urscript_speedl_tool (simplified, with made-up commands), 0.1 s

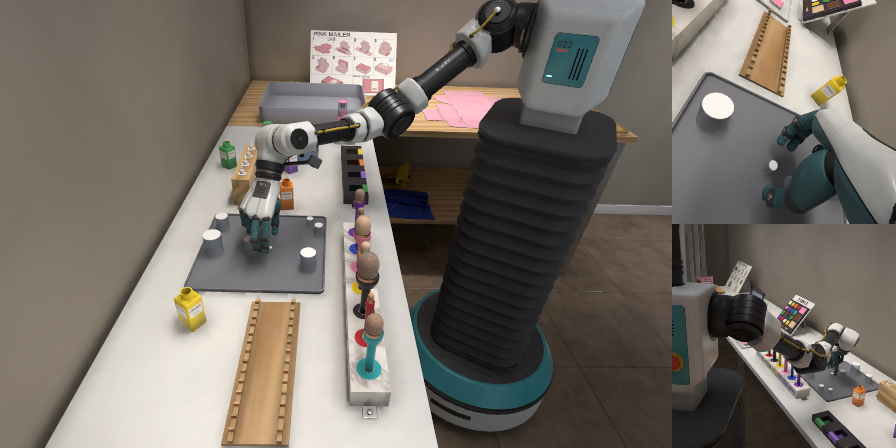R -136 568 751, 1 100 0, -25 1 -97, 52, tips 15 13 124, 24 80 126, 6 81 125, -10 40 66, -22 39 60. Base. Camera 620, 2 57 82, 100 -3 0

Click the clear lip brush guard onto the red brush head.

speedl(in_tool([-0.006, -0.003, 0.041, 0.00, 0.00, 0.00]), a=5)
rq_move(132)
set_thumb([0.000, 0.059, 0.000])
set_index([0.000, -0.059, 0.000])
set_middle([0.000, -0.054, 0.000])
set_ring([0.000, 0.000, 0.000])
set_little([0.000, 0.000, 0.000])
set_base([0.000, 0.000, 0.00])
